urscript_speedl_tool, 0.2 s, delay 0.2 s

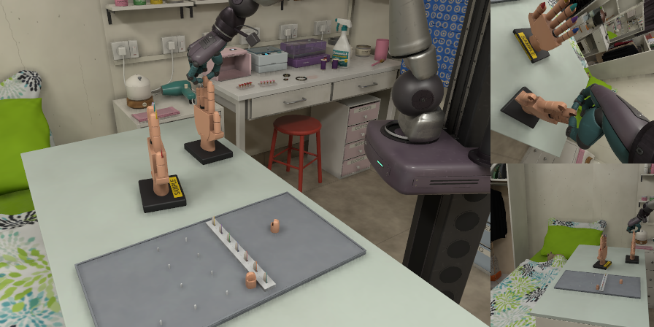R -113 309 1081, -9 90 42, -87 13 -48, 4, tips 14 34 107, 18 60 108, 7 45 63, -10 43 56, -22 42 51. Base. Camera 528, 0 46 89, 100 0 0

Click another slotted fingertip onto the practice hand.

speedl(in_tool([-0.003, -0.005, -0.010, 0.00, 0.00, 0.00]), a=5)
rq_move(255)
set_thumb([0.000, 0.000, 0.000])
set_index([0.000, 0.000, 0.000])
set_middle([0.000, 0.000, 0.000])
set_ring([0.000, 0.000, 0.000])
set_little([0.000, 0.000, 0.000])
set_base([0.000, 0.000, 0.00])
